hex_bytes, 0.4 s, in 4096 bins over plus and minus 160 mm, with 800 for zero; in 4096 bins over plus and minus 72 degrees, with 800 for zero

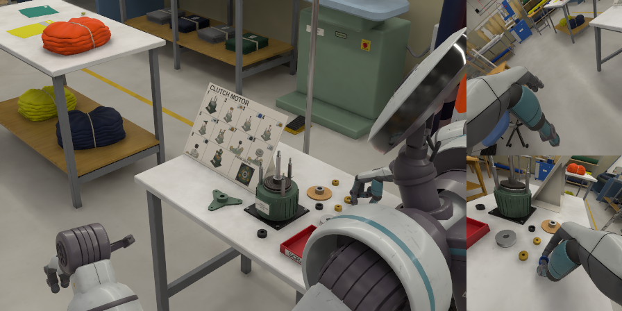R 431 1143 1653, -24 94 -25, -69 2 72, 11, tips 22 37 153, 23 81 155, 9 56 78. L -349 923 983, 0 100 0, 69 0 -73, 119, tips 21 13 152, 30 -130 154, 6 -130 154. Base. Camera 1924, 0 49 87, 100 0 0

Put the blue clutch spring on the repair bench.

84C800722800800800DC77FD7B38027F783F802800800800800800800800800800000800800800800800800800800800800800800
